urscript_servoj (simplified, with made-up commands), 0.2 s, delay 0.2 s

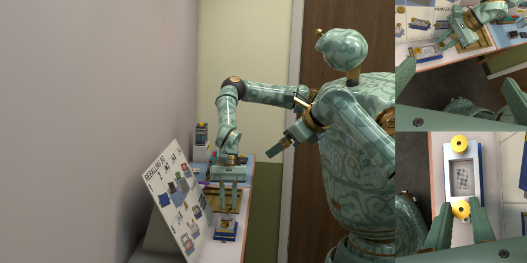R joints 118 23 -120 103 -96 44 -12, 526 -7 779, 10 43 -90, 97 -22 0, 22. L joints 64 65 -16 132 -95 89 -12, 438 181 1025, 24 -76 -60, -79 -52 34, 110. Torso joints 174. Camera 911 1238 1307, -22 -95 -22, -98 22 2
right: servoj([2.0575, 0.4016, -2.0861, 1.8063, -1.6786, 0.7615, -0.2086])
right: rq_move(204)
left: servoj([1.1120, 1.1266, -0.2733, 2.3002, -1.6581, 1.5492, -0.2136])
left: rq_move(0)
set_torso([0.174])

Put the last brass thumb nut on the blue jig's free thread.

right: servoj([2.0406, 0.3972, -2.0935, 1.7989, -1.6939, 0.7482, -0.1990])
right: rq_move(213)
